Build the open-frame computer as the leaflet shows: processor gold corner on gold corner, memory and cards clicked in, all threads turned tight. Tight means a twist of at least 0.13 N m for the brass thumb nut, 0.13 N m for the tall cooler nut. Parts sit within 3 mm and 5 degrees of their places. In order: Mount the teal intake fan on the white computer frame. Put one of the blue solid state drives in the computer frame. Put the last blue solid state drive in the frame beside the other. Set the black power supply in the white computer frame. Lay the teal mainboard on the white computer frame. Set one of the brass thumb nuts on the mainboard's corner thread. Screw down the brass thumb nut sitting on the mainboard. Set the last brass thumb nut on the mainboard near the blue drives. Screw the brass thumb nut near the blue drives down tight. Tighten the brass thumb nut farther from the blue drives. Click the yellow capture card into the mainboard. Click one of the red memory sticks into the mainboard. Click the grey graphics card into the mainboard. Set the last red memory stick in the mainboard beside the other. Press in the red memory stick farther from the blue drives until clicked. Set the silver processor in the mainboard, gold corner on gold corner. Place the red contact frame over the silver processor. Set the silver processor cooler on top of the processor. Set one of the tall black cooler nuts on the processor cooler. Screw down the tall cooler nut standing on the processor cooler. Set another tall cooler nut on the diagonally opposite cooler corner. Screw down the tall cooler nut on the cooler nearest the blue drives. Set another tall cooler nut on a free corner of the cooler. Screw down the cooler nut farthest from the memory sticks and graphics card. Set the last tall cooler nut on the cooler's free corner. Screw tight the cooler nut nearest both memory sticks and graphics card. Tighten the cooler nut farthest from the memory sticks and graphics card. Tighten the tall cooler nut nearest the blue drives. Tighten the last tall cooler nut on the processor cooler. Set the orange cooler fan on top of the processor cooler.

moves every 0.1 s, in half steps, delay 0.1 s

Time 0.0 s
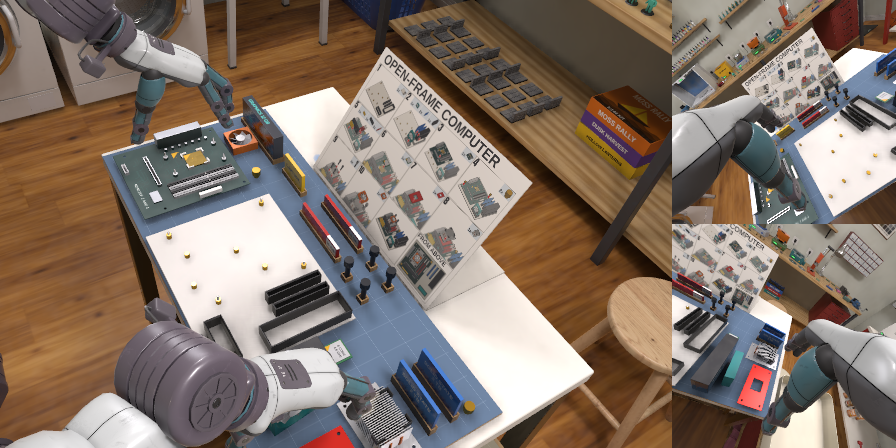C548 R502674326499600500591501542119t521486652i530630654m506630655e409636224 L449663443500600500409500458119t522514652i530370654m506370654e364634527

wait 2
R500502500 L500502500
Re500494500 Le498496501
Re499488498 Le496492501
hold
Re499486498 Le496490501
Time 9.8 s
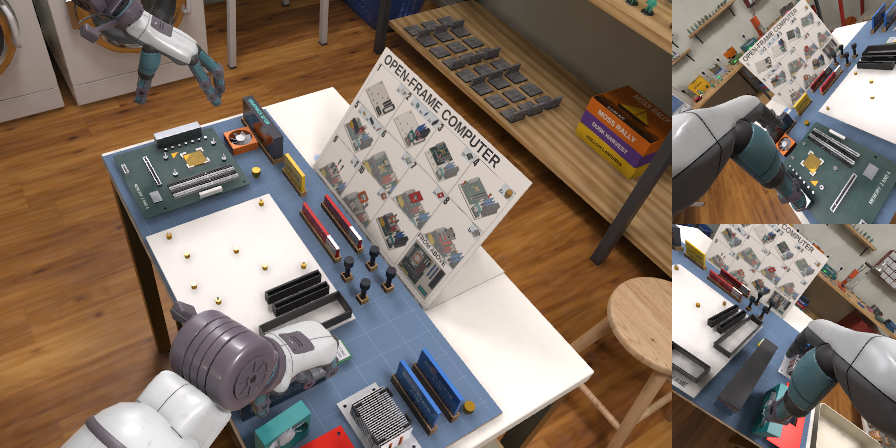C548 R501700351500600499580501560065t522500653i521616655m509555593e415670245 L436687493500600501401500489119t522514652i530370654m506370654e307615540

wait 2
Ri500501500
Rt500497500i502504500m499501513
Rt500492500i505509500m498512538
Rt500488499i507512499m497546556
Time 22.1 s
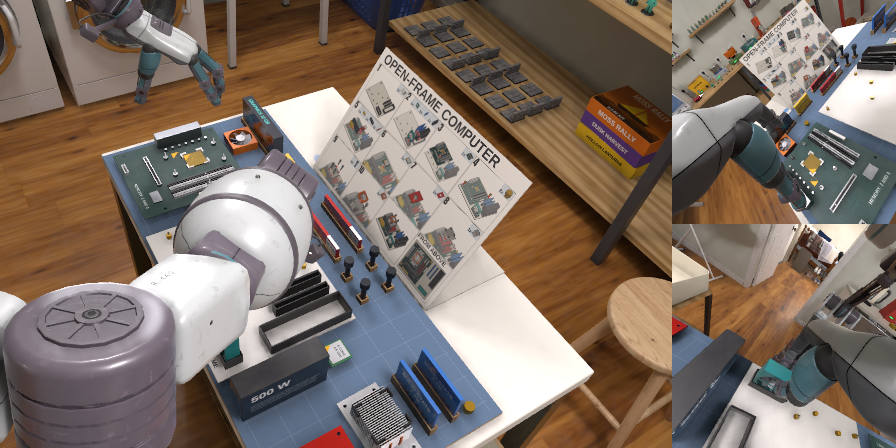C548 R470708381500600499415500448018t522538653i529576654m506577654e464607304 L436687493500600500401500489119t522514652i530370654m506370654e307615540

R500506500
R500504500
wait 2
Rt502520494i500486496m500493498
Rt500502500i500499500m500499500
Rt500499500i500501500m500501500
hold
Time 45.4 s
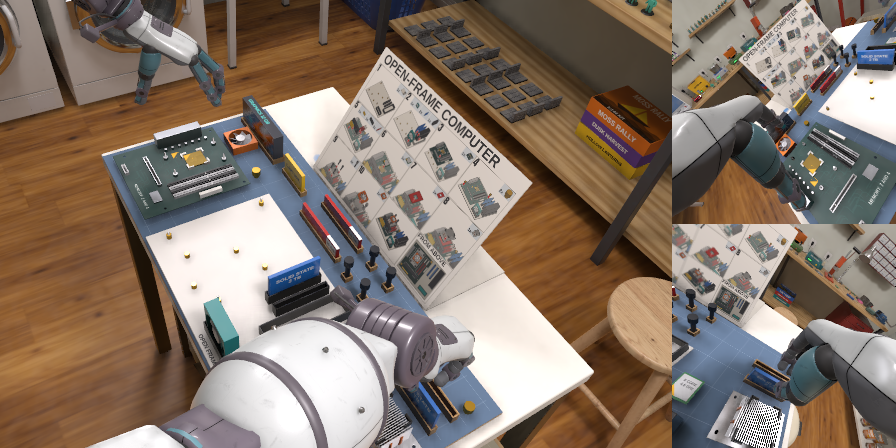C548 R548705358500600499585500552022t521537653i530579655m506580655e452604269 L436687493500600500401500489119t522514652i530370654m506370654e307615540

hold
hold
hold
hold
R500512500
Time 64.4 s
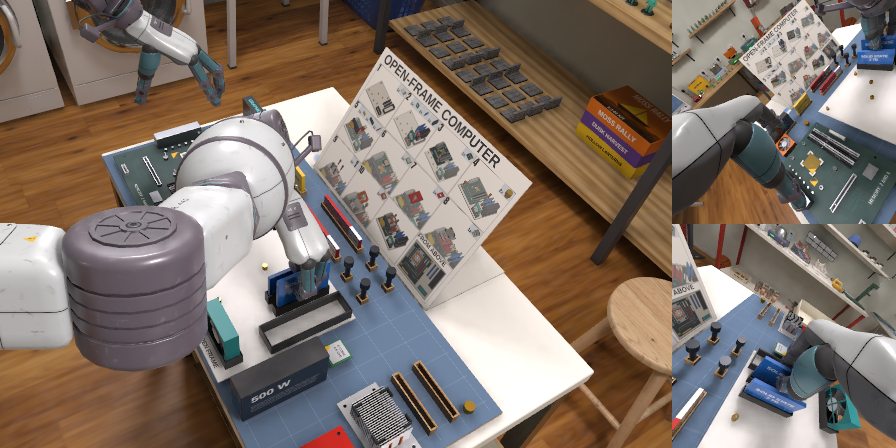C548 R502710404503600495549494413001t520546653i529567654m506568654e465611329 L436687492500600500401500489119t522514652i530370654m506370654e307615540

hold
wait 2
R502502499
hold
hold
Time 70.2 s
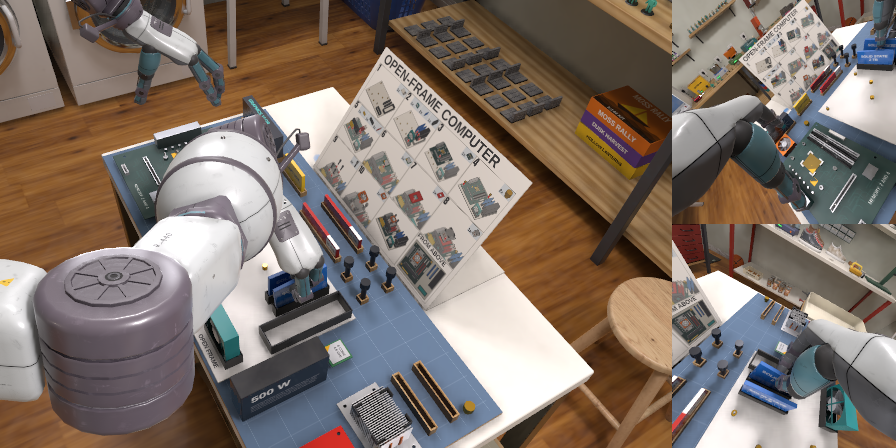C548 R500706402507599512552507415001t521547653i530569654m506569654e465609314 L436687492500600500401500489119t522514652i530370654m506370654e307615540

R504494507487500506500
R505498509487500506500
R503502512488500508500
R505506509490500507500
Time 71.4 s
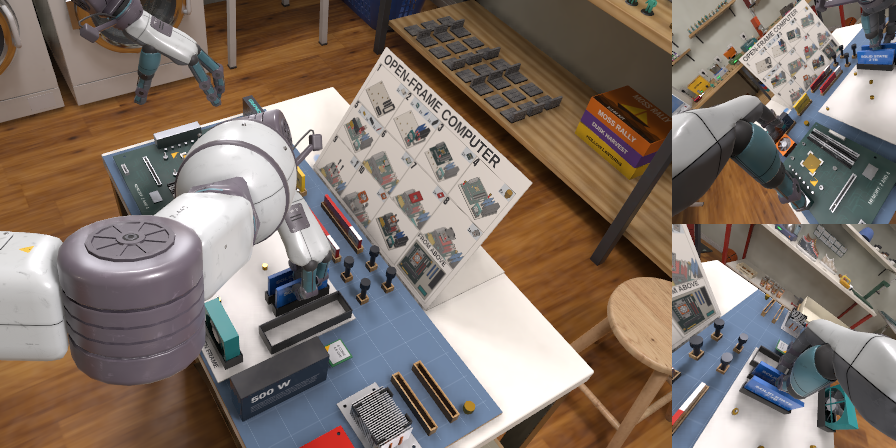C548 R502710404499600499551499414001t521547653i530569654m506569654e466611326 L436687492500600500401500489119t522514652i530370654m506370654e307615540

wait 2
Rt502517494i499489496m500494498
Rt500506498i500496499m500498499
Rt500499500i500501500m500501500
R502502499
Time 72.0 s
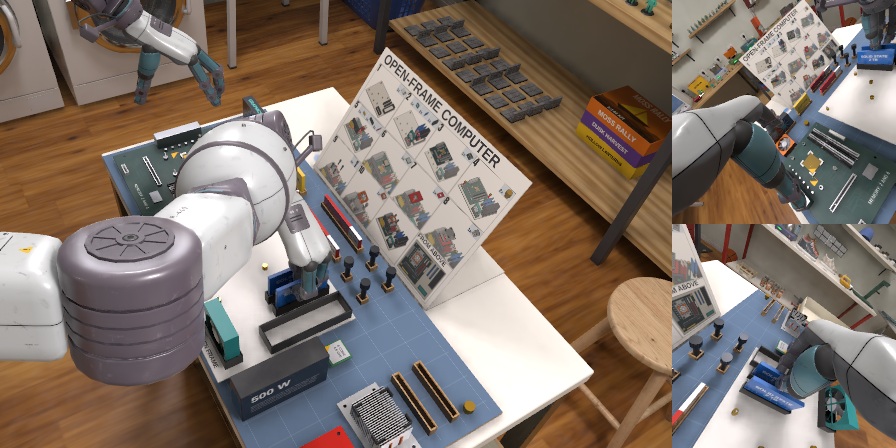C548 R502710404499600499551499414002t521547653i530569655m506570655e466611325 L436687492500600500401500489119t522514652i530370654m506370654e307615540

Ri500501500m500501500
Rt501500500i500501500m500501500
R500500500t500497500i500503500m500503500
Rt500495500i500505500m500506500
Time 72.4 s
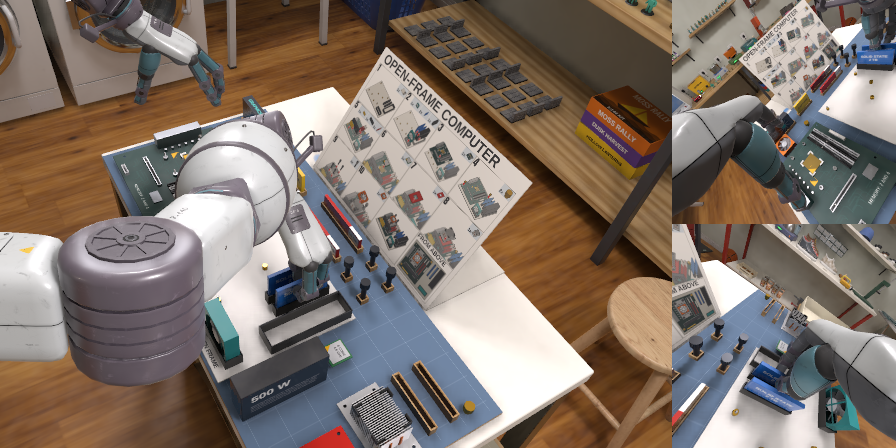C548 R502710404499600499552500414006t521545653i531571655m506572655e466612325 L436687492500600500401500489119t522514652i530370654m506370654e307615540

Rt500494500m500504500
Rt500494500
Rt500494500i499501500
R500500500
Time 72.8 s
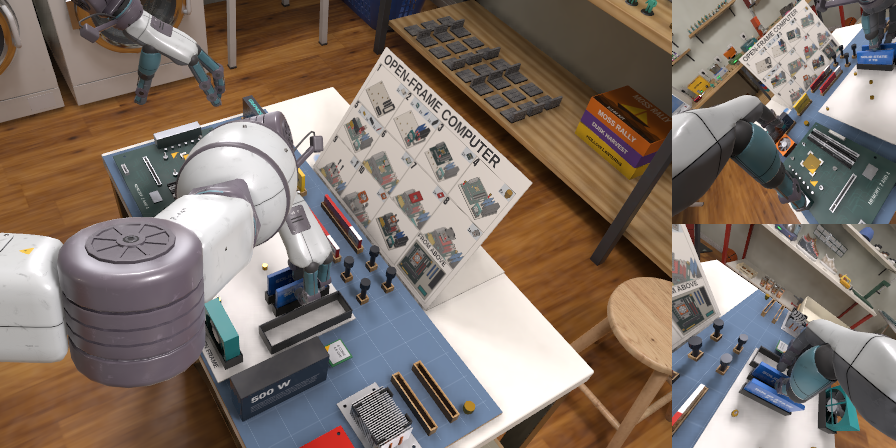C548 R502710404499600499551500414012t521543653i531576655m506576655e466612325 L436687492500600501401500489119t522514652i530370654m506370654e307615540

R500500500t500494501
R500500500
Rt500494502
hold
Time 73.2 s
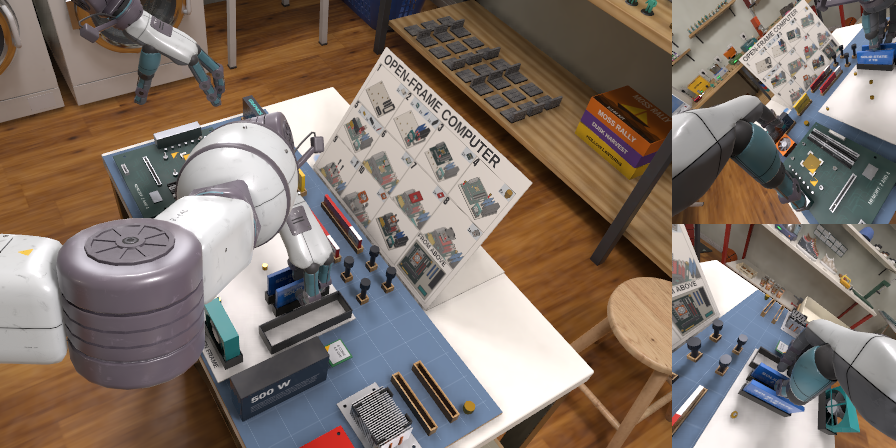C548 R502710403499600499551500414015t521541652i530576655m506576655e466611325 L436687492500600500401500489119t522514652i530370654m506370654e307615540

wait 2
R499490502t500493501i500502500m500502500
R498478501t500489501i500505500m500505500
R498460492t500485501i500509500m500509500
R493450477t500483500i500511500m500510500
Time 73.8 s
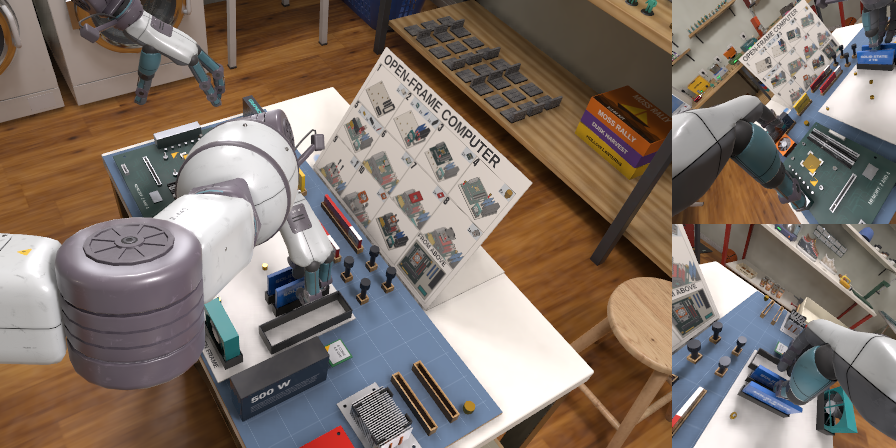C548 R502707403499600499551500414024t522535654i530579655m506579655e466609323 L436687492500600500401500489119t522514652i530370654m506370654e307615540

R490454451t500487499i500511500m500511500
R486468423499500498500t500493499i500511500m500511500
R481478399i500509500m500509500e486474402
R478478390e479472394
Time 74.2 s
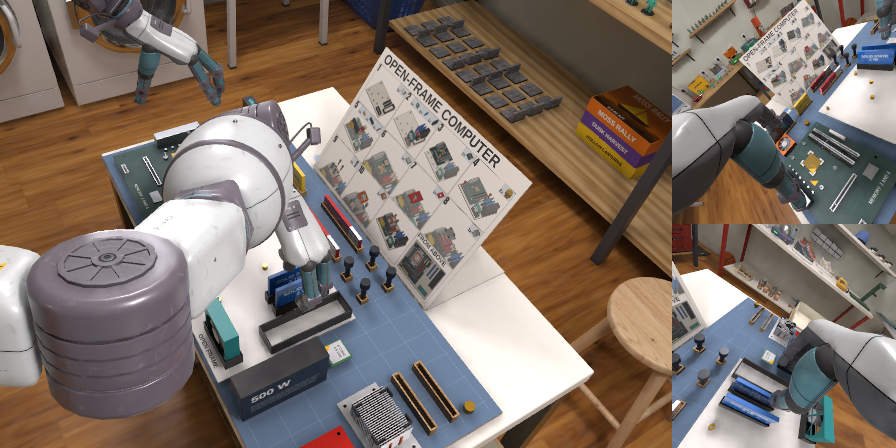C548 R501699393500600499552499414051t521520653i530591655m506591655e465605313 L435687493500600500401500489119t522514652i530370654m506370654e307615540

R477478392
R480482402
R483492422
R489500443
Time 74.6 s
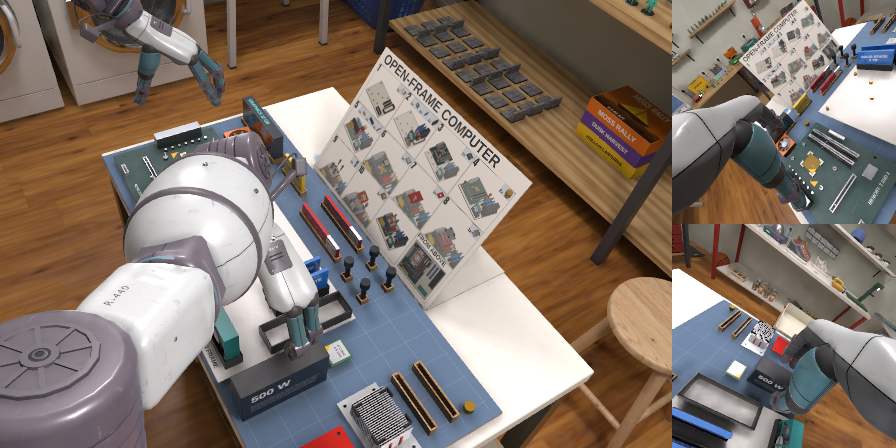C548 R496694368501600499552499414057t521519653i530597655m506596655e459600286 L436687492500600500401500489119t522514652i530370654m506370654e307615540

R495522468498498501500
R498542486
R499542498
R501528502
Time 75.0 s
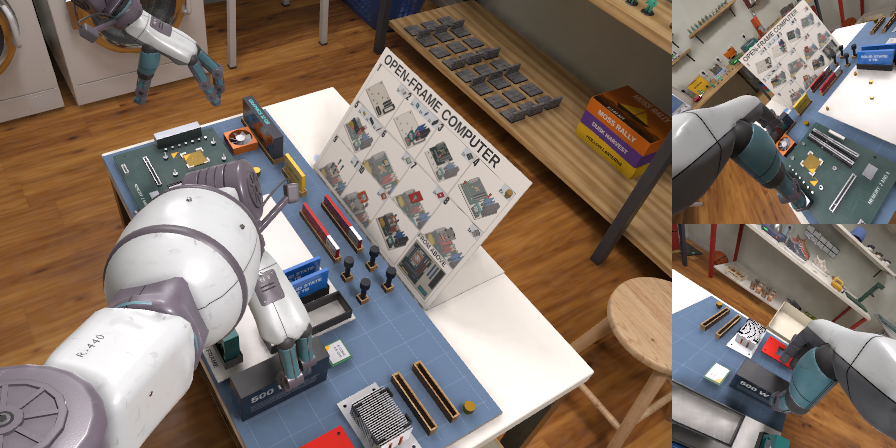C548 R495698362500600499552499415057t521519653i530597655m506597655e458603283 L435687492500600500401500489119t522514652i530370654m506370654e307615540

R498514501
hold
R500500500
hold
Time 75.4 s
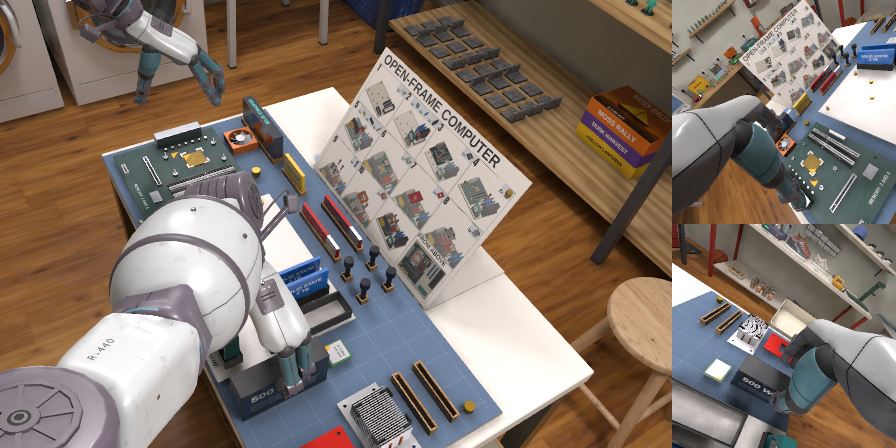C548 R495702362500600499552498415057t521519653i530597655m506597655e458604284 L436687492500600500401500489119t522514652i530370654m506370654e307615540

hold
hold
hold
hold
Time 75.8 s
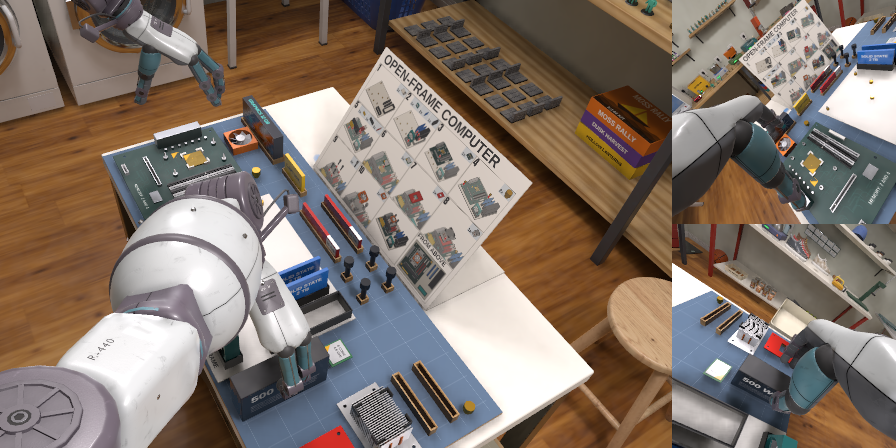C548 R495702362500600499552499415057t521519653i530597655m506597655e458604284 L436687492500600500401500489119t522514652i530370654m506370654e307615540

R502512499501502502500
R502526499
R502534499e504510507
R502532499e504508505
R500520500
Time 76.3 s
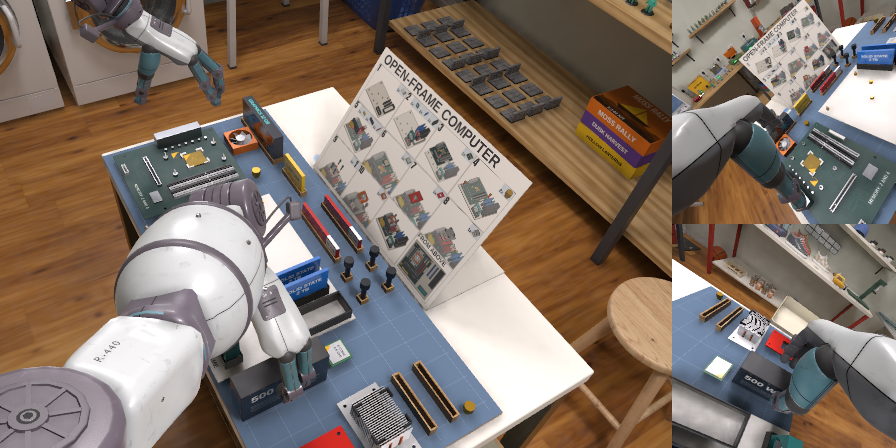C548 R495706362499600499552499414057t521519653i530597655m506597655e459606285 L436687492500600500401500489119t522514652i530370654m506370654e307615540

hold
hold
hold
Rt500503500i500498500m500498500
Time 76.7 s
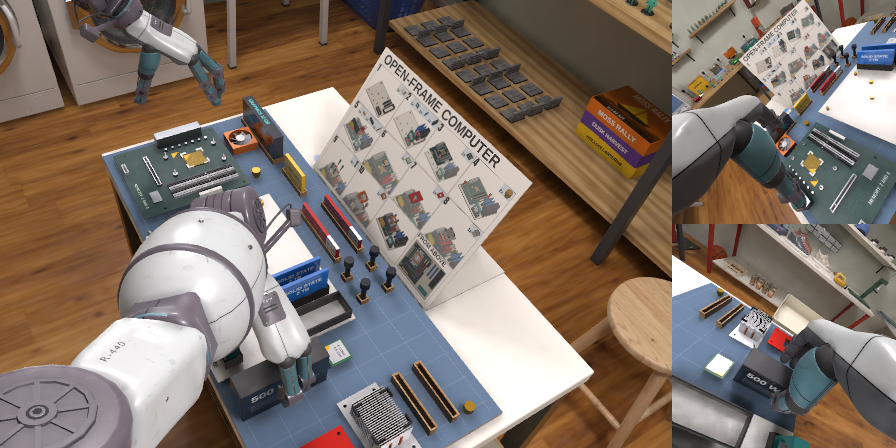C548 R495709362500600499552499414057t521519653i530597655m506597655e459607286 L436687492500600500401500489119t522514652i530370654m506370654e307615540

Rt500506500i500495500m500495500
Rt500506500i500495500m500495500
Ri500494500m500495500
Rt500504500i500494500m500495500
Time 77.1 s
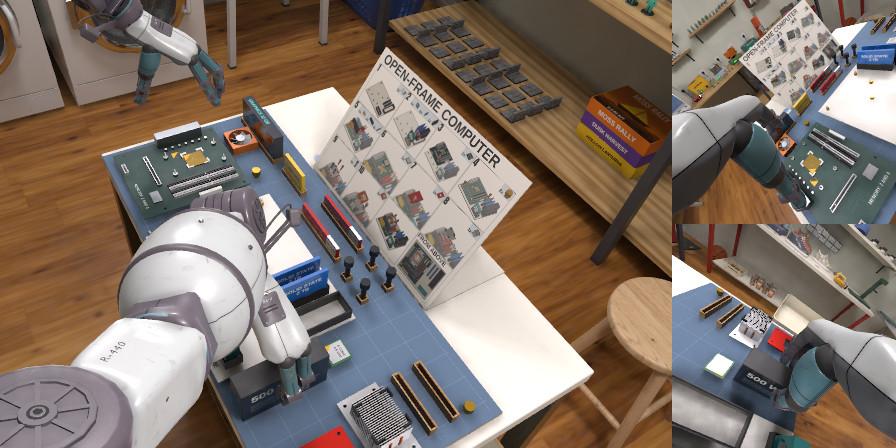C548 R495709362500600499552499414047t522524653i530592655m506592655e459607286 L436687492500600500401500489119t522514652i530370654m506370654e307616540

Ri500494500m500495500
Rt500503500i500494500m500495500
Rt500504500i500494500m500495500
Ri500499500m500499500
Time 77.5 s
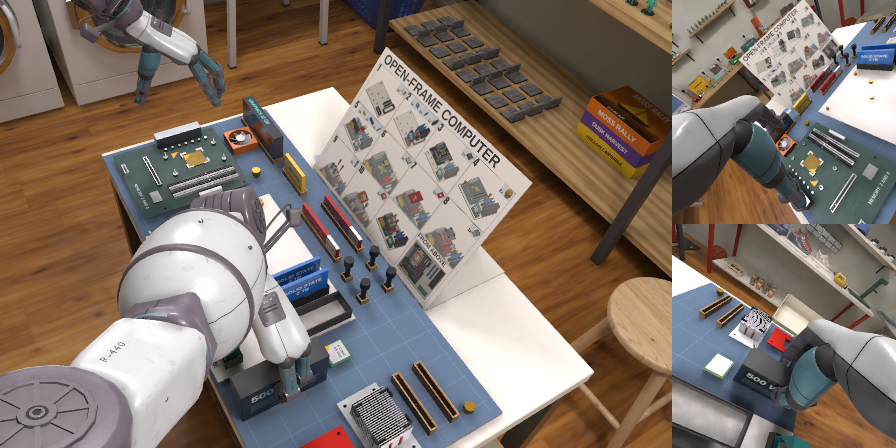C548 R495709362500600499552499414038t522527653i530586655m506586655e459607285 L436687492500600500401500489119t522514652i530370654m506370654e307616540

Rt500505499i500495499m500498499
Rt501519496i500486496m500493498
Rt503532490i500476492m500488495
Rt504536488i500474491m500487495
Rt504537487i499473491m500486495
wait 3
R500492500
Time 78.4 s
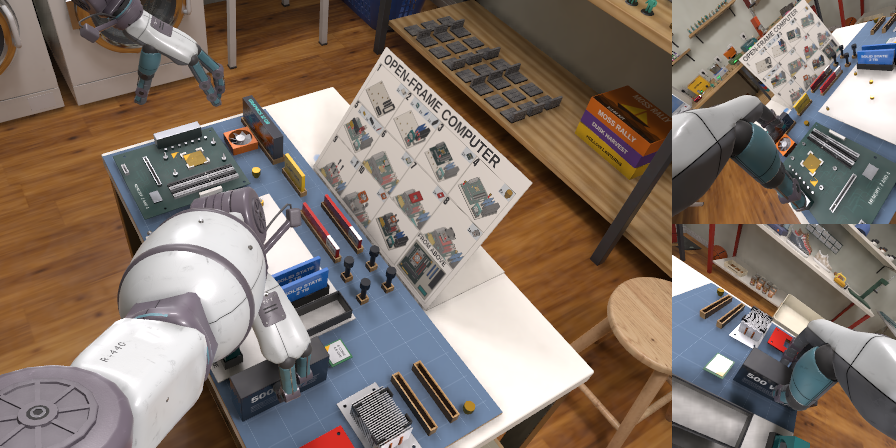C548 R495709362500600499552499414033t521531653i529584655m505585654e459607286 L436687492500600500401500489119t522514652i530370654m506370654e307615540

R500484500
R500468500
R498452501
R498430501
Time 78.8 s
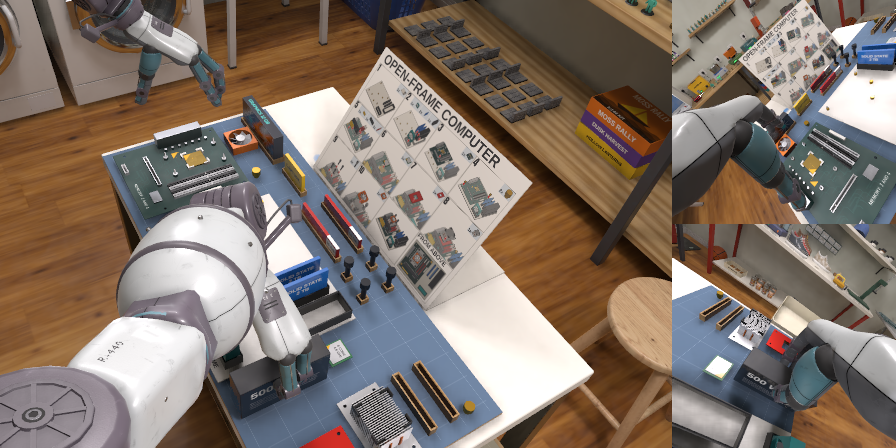C548 R495706362500600499552499414033t522530653i529584655m505584654e459606285 L436687492500600500401500489119t522514652i530370654m506370654e307616540

R500418500
R500418500e491460490
R501426502500500500500
R505440511
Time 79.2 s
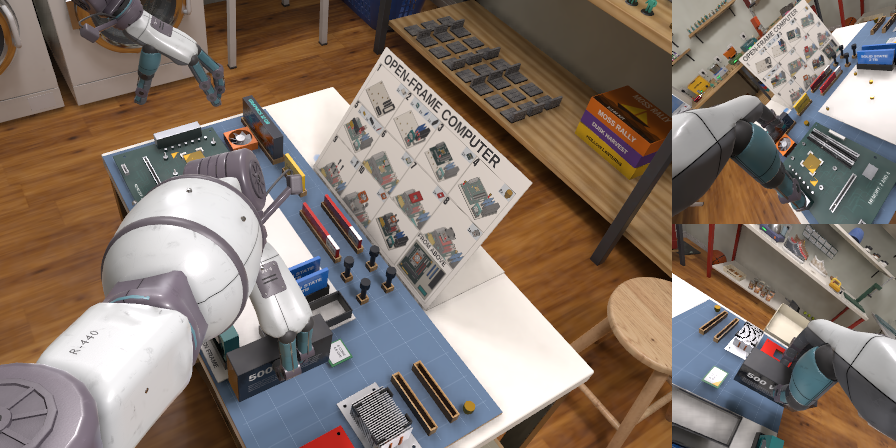C548 R496688362500600499552499414033t522530653i529584655m505584654e457598281 L436687492500600501401500489119t522514652i530370654m506370654e307615540

R506458519
R511474536
R518486555t503536488
R521496571
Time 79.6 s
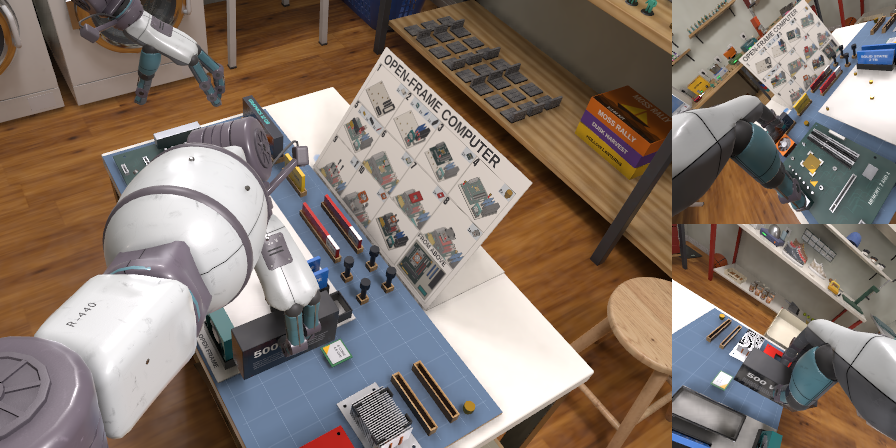C548 R498683370500600499552499414033t522530653i529584655m505584654e459596288 L436687492500600501401500489119t522514652i530370654m506370654e307615540

R526498580
R526498580e521500579
R521500573e516496577
R516506556
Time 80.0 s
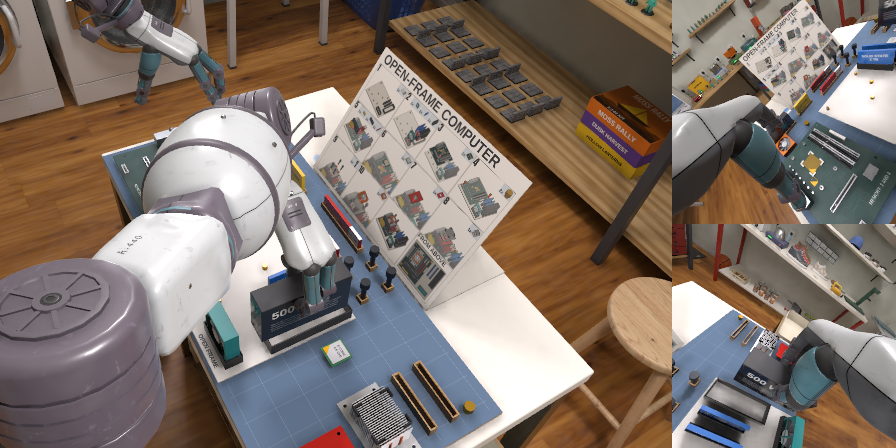C548 R503684386499600498551499414033t522530653i529584655m505584654e463596305 L436688493500600500401500489119t522514652i530370654m506370654e307615540

R514512540
R506534521
R503548510
R501550502t502537487
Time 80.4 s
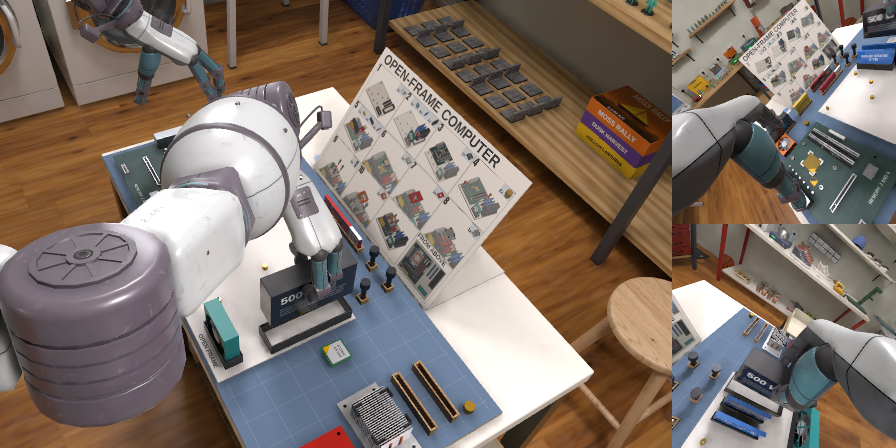C548 R504689392500600499552499414033t522530653i529584655m505584654e464598311 L436687492500600500401500489119t522514652i530370654m506370654e307615540

R498542501
R498526499
R499514498
R499504498
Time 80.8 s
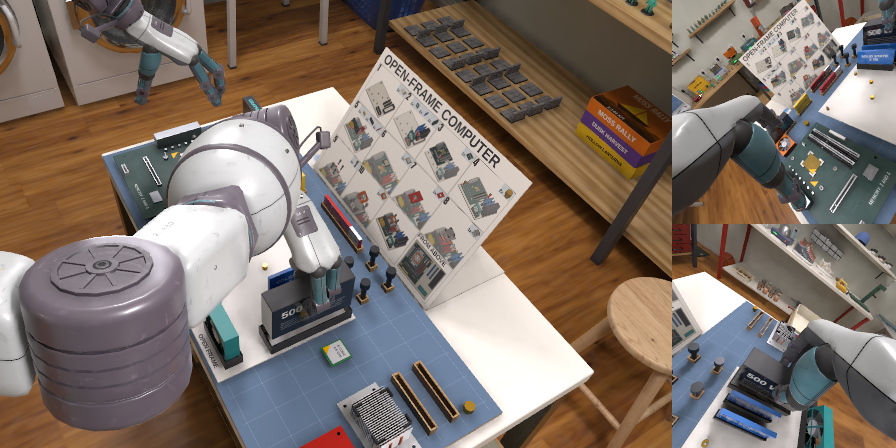C548 R505698392500600499552499414033t521530653i529584655m505584654e465604313 L436687492500600500401500489119t522514652i530370654m506370654e307615540

R498498501
hold
hold
hold
